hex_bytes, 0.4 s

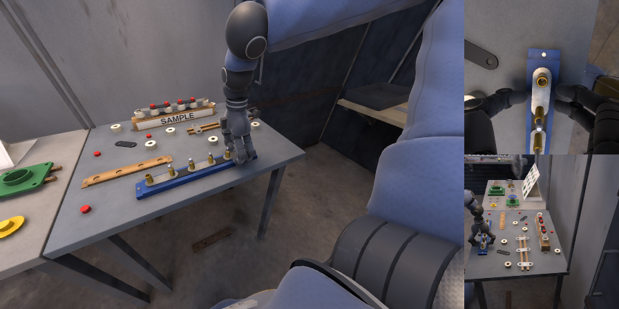R 11 357 425, -1 100 1, 45 1 -89, 44, tips 0 -34 159, 15 33 160, -15 32 160. Base. Camera 383, 0 64 77, 100 0 0

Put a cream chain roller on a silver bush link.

7E17D26BC800800800B51800800800800800800800800800800800800
